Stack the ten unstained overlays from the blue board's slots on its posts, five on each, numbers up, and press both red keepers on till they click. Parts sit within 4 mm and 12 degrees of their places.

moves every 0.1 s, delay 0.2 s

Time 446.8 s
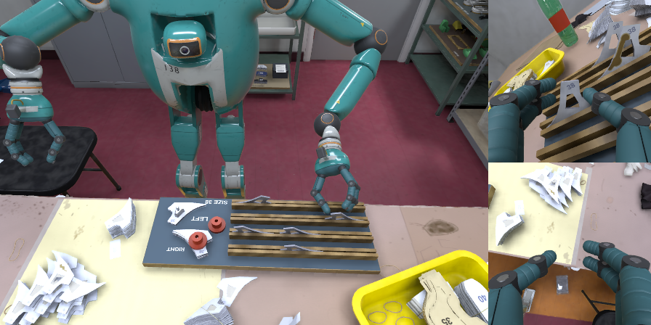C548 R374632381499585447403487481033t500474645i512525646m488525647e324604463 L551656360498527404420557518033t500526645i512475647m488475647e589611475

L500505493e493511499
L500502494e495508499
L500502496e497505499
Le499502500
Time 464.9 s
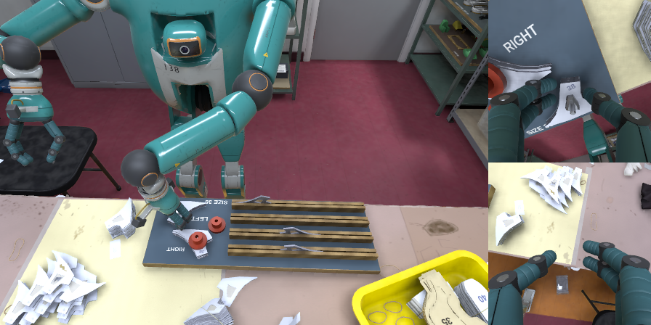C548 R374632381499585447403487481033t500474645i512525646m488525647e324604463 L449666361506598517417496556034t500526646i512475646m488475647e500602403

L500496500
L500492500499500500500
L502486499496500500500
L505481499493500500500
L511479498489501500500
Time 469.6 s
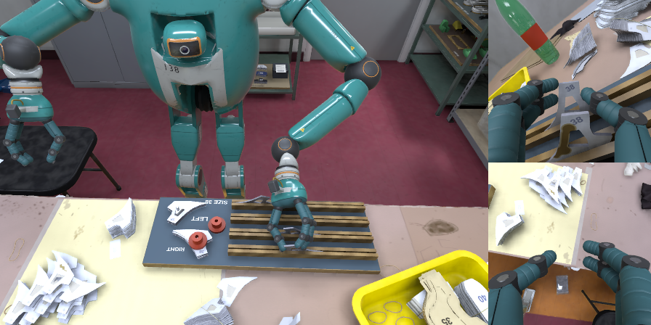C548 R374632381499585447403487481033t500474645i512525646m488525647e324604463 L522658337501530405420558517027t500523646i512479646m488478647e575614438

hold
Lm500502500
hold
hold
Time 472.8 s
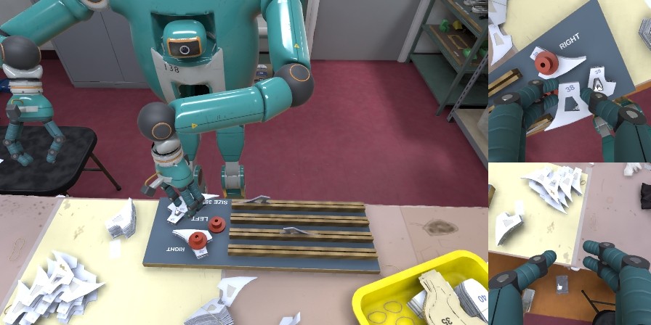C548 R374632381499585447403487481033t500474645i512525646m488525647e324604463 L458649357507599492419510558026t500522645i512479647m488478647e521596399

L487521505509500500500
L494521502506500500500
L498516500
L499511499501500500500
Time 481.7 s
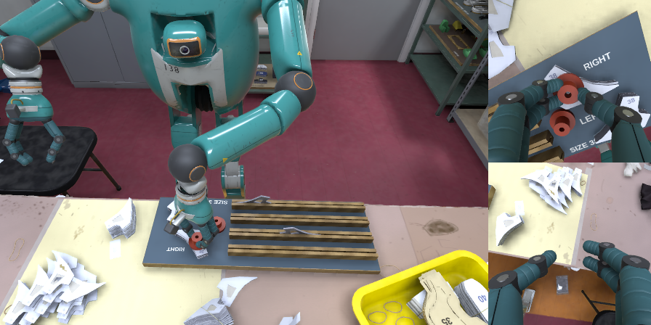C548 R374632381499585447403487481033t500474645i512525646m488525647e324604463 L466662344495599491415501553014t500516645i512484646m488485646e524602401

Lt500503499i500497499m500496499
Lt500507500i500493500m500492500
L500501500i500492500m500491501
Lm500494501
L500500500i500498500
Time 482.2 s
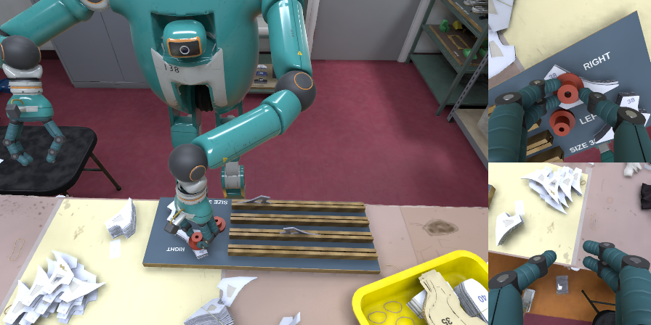C548 R374632381499585447403487481033t500474645i512525646m488525647e324604463 L466662344495599491415501553023t500521645i512480646m488481645e524602401

L501497501t500501500
L502494502500501500500t500501500
L505491507500502500500
L510490513500504500500
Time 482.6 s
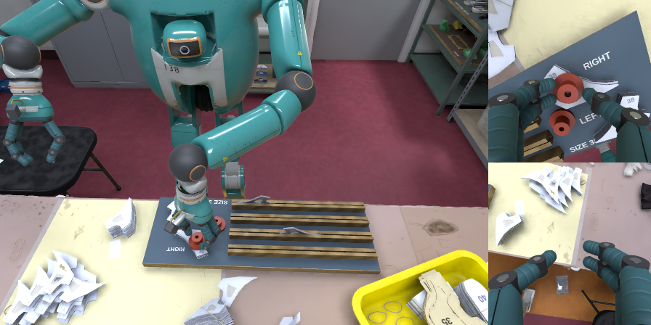C548 R374632381499585447403487481033t500474645i512525646m488525647e324604463 L467661344495599491415501553033t500525645i512475646m488475646e524602401

L516492520500505500500e528499505
L519496525501506500500
L517501524501506500500
L513506518501505500500
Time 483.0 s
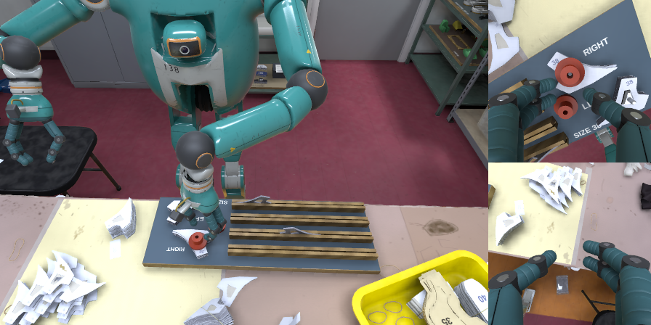C548 R374632381499585447403487481033t500474645i512525646m488525647e324604463 L471657349495599490418501557033t500526645i512475646m488475646e532601402

L507507510
L503506504500501500500
L501503501500501500500
hold
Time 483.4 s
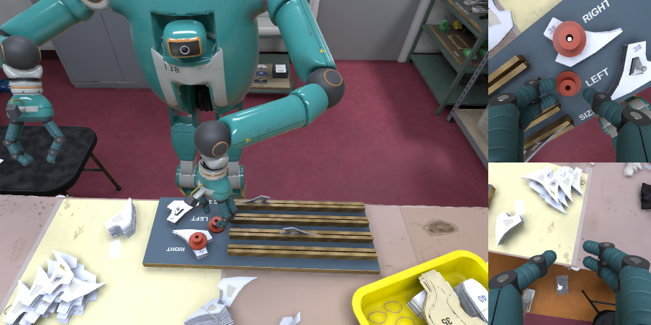C548 R374632381499585447403487481033t500474645i512525646m488525647e324604463 L477659357494599491422501562033t500526645i512475646m488475646e541603405

hold
L499505500501500500500
L499510500
L500513500501501499500
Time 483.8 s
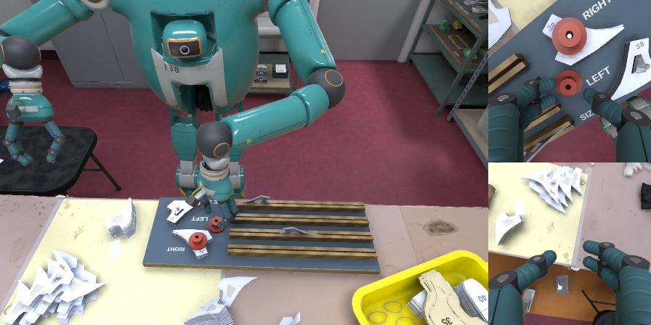C548 R374632381499585447403487481033t500474645i512525646m488525647e324604463 L477660357494599492422501563033t500526645i512475646m488475646e541604406

L501511500
L500508500500500500500
L500506500
hold
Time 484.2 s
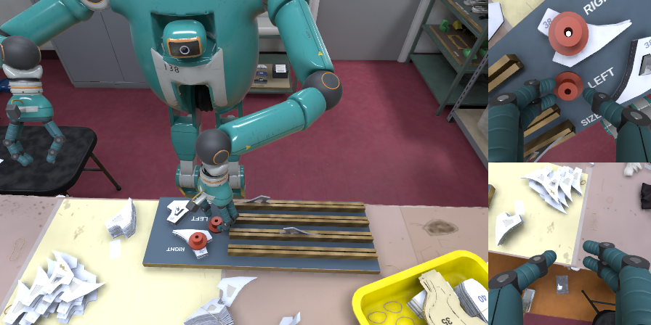C548 R374632381499585447403487481033t500474645i512525646m488525647e324604463 L477664357495600493423501564033t500526645i512475646m488475646e540605406

hold
hold
L500500499t500492500i500508500m500508500
L500500499499499500500t500489500i500511500m500511500
Lt500488500i500511500m500512500
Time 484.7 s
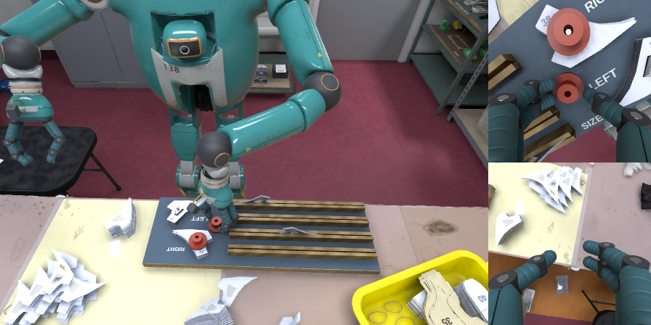C548 R374632381499585447403487481033t500474645i512525646m488525647e324604463 L477666357494600493423500564033t500526645i512475646m488475646e540606406

L500500500500500500500t500498500i500501500m500501500
Lt500492496i500504498m500506497
Lt500484492i500510495m500511495
L500500500t500481490i500515494m500515493
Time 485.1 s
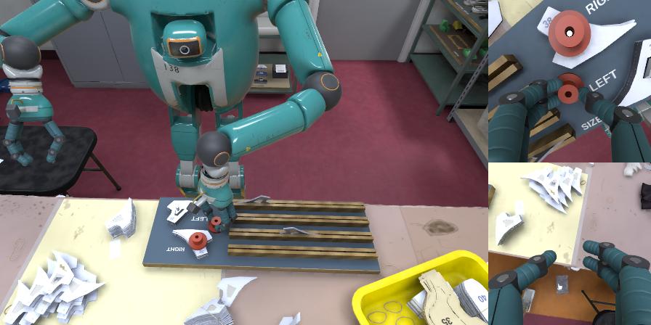C548 R374632381499585447403487481033t500474645i512525646m488525647e324604463 L477666357494600492422501563018t500518646i512483647m488483647e540606406

hold
L500499500t500482492i500515494m500516494
L500497500
L500492500
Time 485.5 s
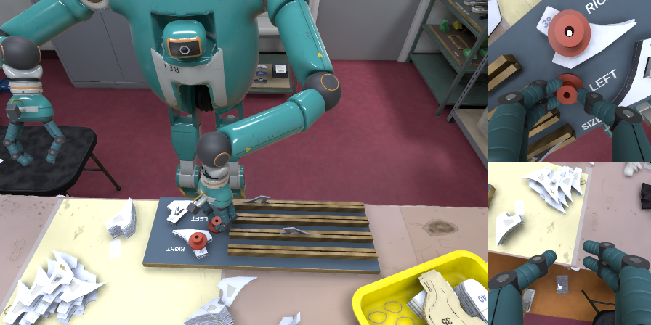C548 R374632381499585447403487481033t500474645i512525646m488525647e324604463 L477666357494600492423501563014t500515644i512484646m488484646e540606406

L500484500
L499477500
L494476502499500499500
L488478505
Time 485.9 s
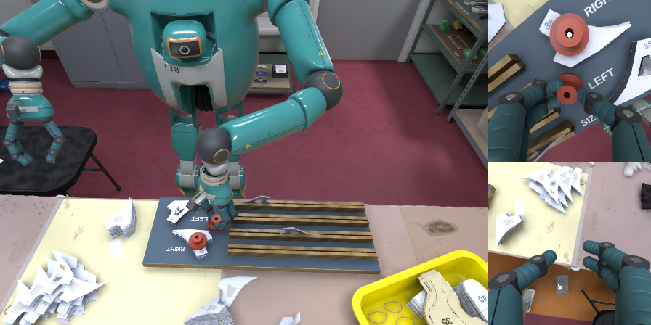C548 R374632381499585447403487481033t500474645i512525646m488525647e324604463 L477662357494600492422501563014t500515644i512484646m488484646e541605406

L477484508499500499500
L468491511499500499500e480496492
L462497513498500499500e475498492
L462499513
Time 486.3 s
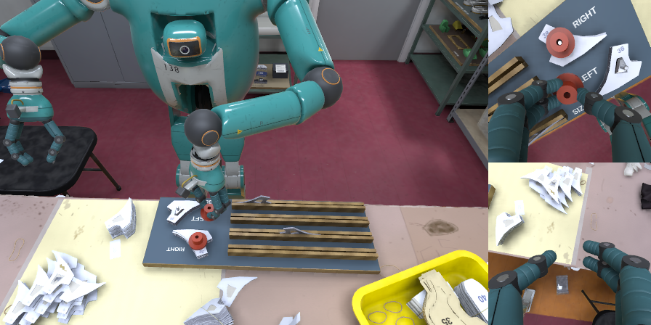C548 R374632381499585447403487481033t500474645i512525646m488525647e324604463 L472653359495599491422502563014t500515644i512484646m488484646e538601404

L466502512499500500500
L473505510499500500500
L482508506499500500500
L491510502
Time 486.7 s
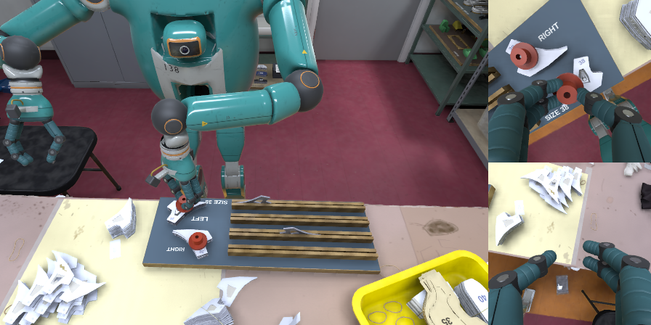C548 R374632381499585447403487481033t500474645i512525646m488525647e324604463 L456652365496599488422505563014t500515644i512484646m488484646e526601401

L497509501
L499506501
L500503500
hold
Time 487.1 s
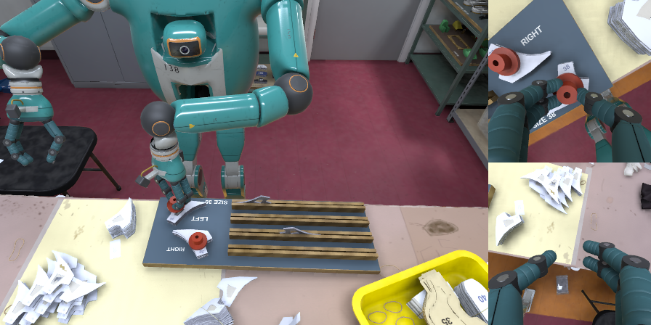C548 R374632381499585447403487481033t500474645i512525646m488525647e324604463 L451656366497599488422505563014t500515644i512484646m488484646e522604401

hold
L501502499502500498500
L501503499504500498500
L500503499503500498500
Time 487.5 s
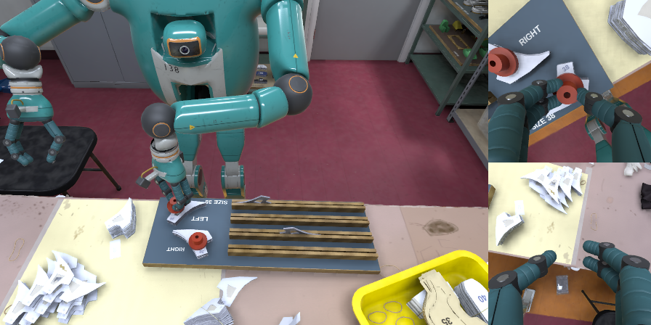C548 R374632381499585447403487481033t500474645i512525646m488525647e324604463 L451657366497599487422505563014t500515644i512484646m488484646e522604402

L500503499
L500504500
L500504500
L500504500
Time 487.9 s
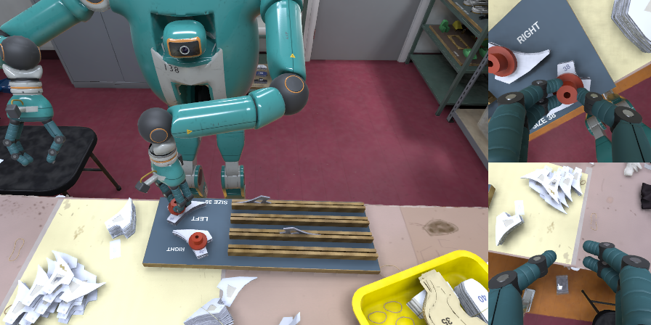C548 R374632381499585447403487481033t500474645i512525646m488525647e324604463 L451658366499600491423505563014t500515644i512484646m488484646e520604401

L500504500
L500504500
hold
hold
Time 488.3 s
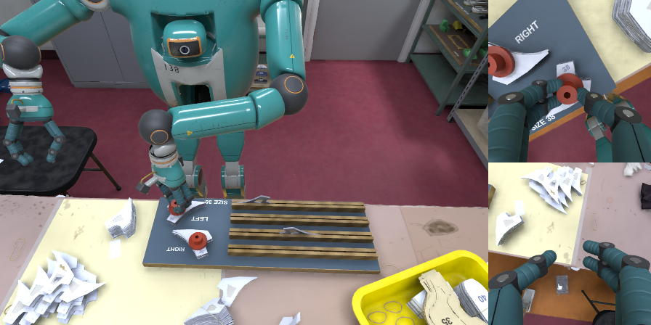C548 R374632381499585447403487481033t500474645i512525646m488525647e324604463 L451659366499600491423505563014t500515644i512484645m488484646e520604402

L500503499501500501500
L499501498
L500501498500500501500
L501501499
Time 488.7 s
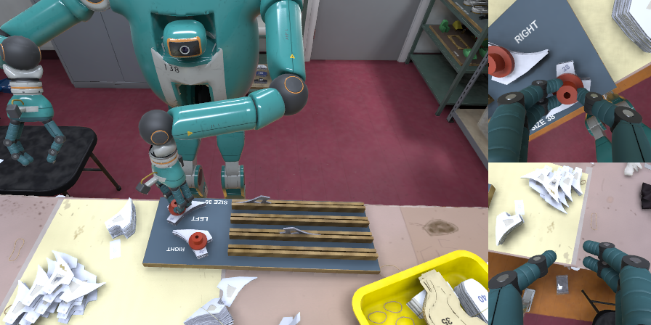C548 R374632381499585447403487481033t500474645i512525646m488525647e324604463 L451659366499600492423504563014t500515644i512484645m488484646e520604402

hold
L501502500
L501502501
L500501501
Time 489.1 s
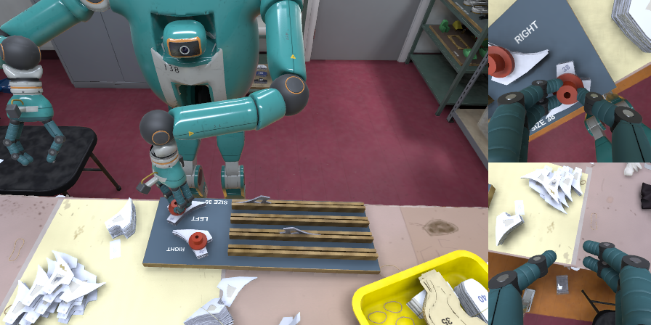C548 R374632381499585447403487481033t500474645i512525646m488525647e324604463 L451659366498600492423504563014t500515644i512484645m488484646e520604402

L499500501
L498500500
hold
L499500499
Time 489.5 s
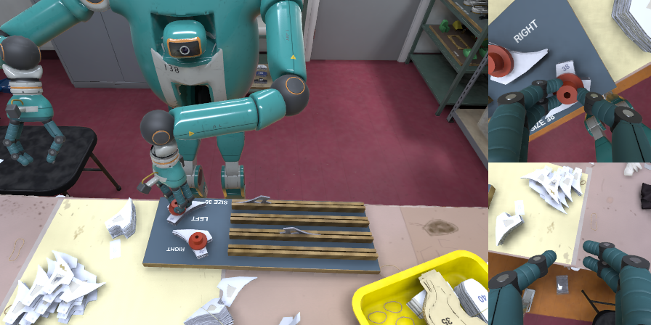C548 R374632381499585447403487481033t500474645i512525646m488525647e324604463 L451660366498600492423504563014t500515644i512484645m488484646e520605402

L499500498
hold
L500500499
hold
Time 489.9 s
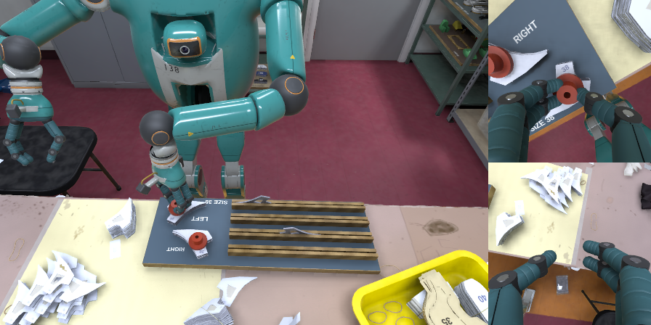C548 R374632381499585447403487481033t500474645i512525646m488525647e324604463 L451660366498600492423504563014t500515644i512484645m488484646e520605402

L500502500
L500503500
L500503499t500483493i500515494
hold
hold
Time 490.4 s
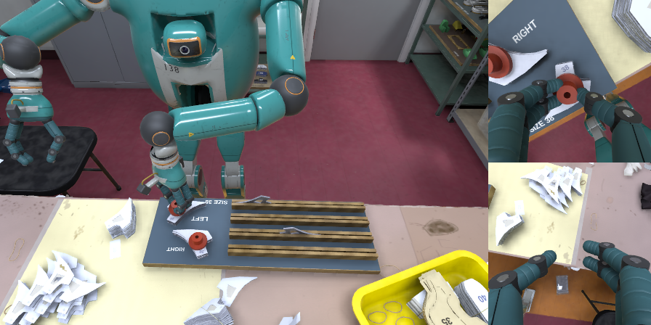C548 R374632381499585447403487481033t500474645i512525646m488525647e324604463 L451660366498600492423504563014t500515644i512484645m488484646e520605402

L500503500
L500505500
L500508499
L500510499
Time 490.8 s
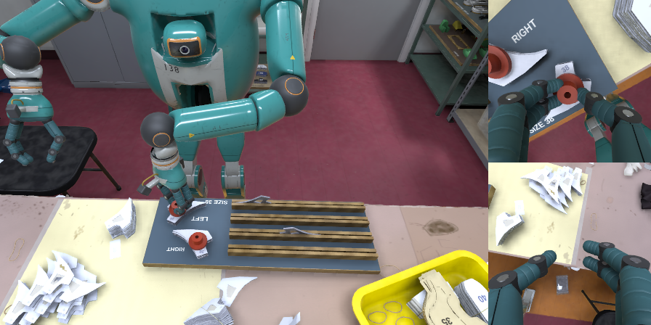C548 R374632381499585447403487481033t500474645i512525646m488525647e324604463 L451661366498600492423504563014t500516644i512484645m488485646e520605402

L500513500
L500516499
L500516499t500482492i500514495m500515495
L500515499
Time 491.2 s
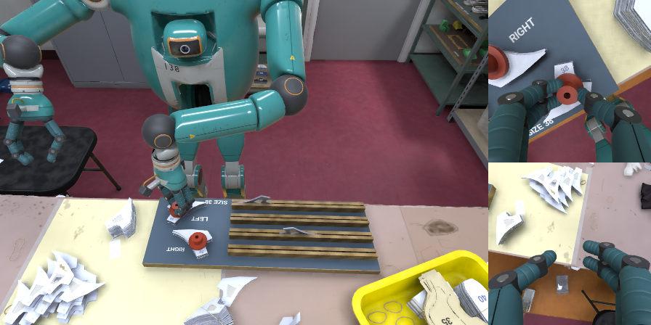C548 R374632381499585447403487481033t500474645i512525646m488525647e324604463 L451662366498600491423504563013t500515644i512484645m488484645e520606403

L500510499
L500505499
L500504499
hold
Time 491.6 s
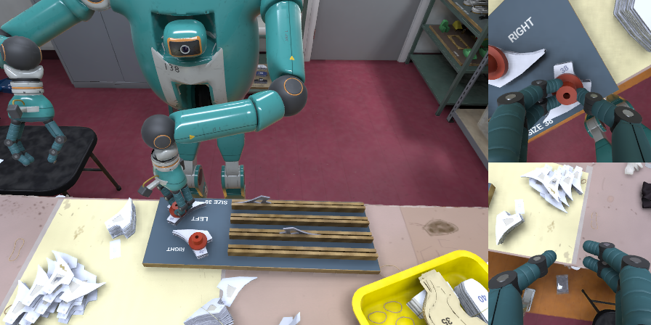C548 R374633381499585447403487481033t500474645i512525646m488525647e324604463 L451662366498600492423504563013t500515644i512484645m488484645e520606403

hold
hold
L500503499
L500501499
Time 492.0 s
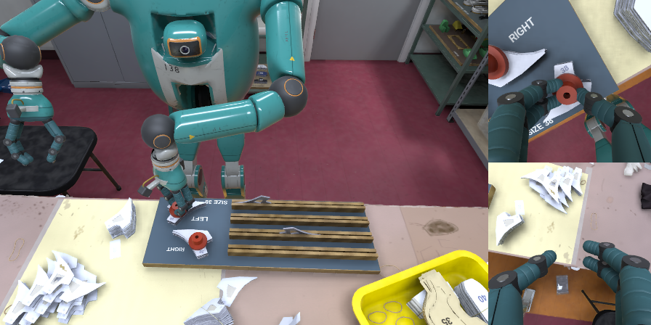C548 R374632381499585447403487481033t500474645i512525646m488525647e324604463 L451662366498600492423504563013t500515644i512484645m488484646e520606402

L500499499
Le501496498
L500498499
hold
hold
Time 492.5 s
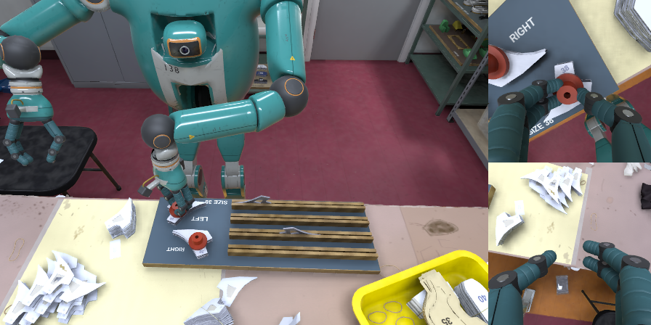C548 R374632381499585447403487481033t500474645i512525646m488525647e324604463 L451662366498600492423504563014t500515644i512484646m488484646e520606402

L499500499t500490496i500507497m500507497
L499501500t500499500i500500499m500500499
Lt500501500i500498500m500498500
L500501500t500503500i500498500m500498500
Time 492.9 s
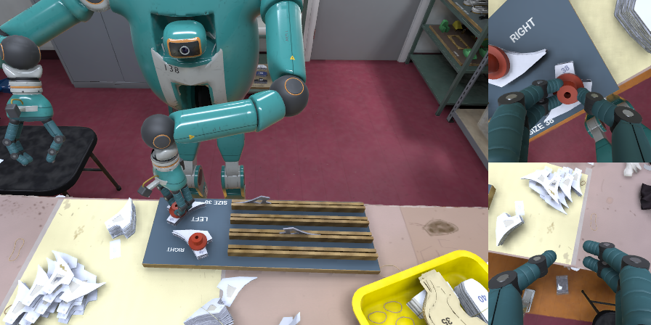C548 R374632381499585447403487481033t500474645i512525646m488525647e324604463 L451662366498600492422504563015t500516645i512484646m488484646e520605402

Lt500504500i500497500m500497500
Lt500507500i500494500m500493500
Lt500506500i500494500m500492500
Lt500505500m500494500
Lm500498500
